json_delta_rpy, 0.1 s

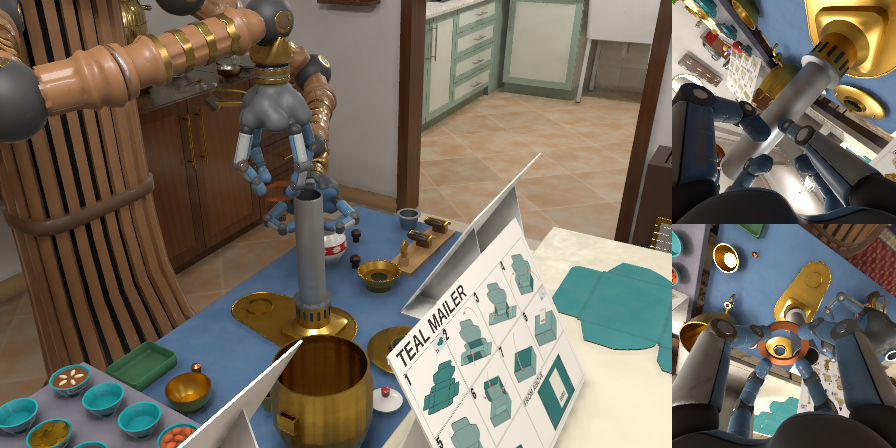R 612 -70 1060, 0 -1 -100, 28 96 -1, 59, tips 0 -39 178, 41 0 179, 0 40 179, -41 -1 179. L 606 28 893, 53 -78 -34, -19 28 -94, 15, tips 0 0 179, 34 0 132, 0 -34 132, -34 0 132. Base. Camera 1297 -897 1504, -50 74 -45, 83 55 -2

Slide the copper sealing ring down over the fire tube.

{"right": {"position": {"x": 6.0, "y": 17.0, "z": -0.5}, "rotation": {"roll": 0.3, "pitch": 0.1, "yaw": 1.6}, "grip": 0.23}, "left": {"position": {"x": 0.1, "y": 0.4, "z": -0.1}}}
